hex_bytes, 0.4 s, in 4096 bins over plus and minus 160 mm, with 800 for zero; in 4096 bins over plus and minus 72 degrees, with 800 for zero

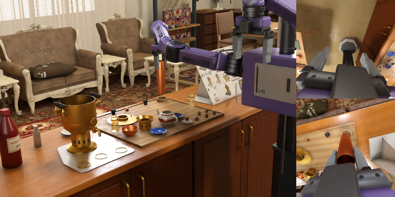R 52 535 2354, 0 100 0, 75 0 66, 48. L 307 275 1288, 0 100 0, -68 0 73, 94. Base. Camera 1684, -1 29 96, 100 3 0

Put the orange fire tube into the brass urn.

60A4B06118038036E99AA800800800800800800000800800800
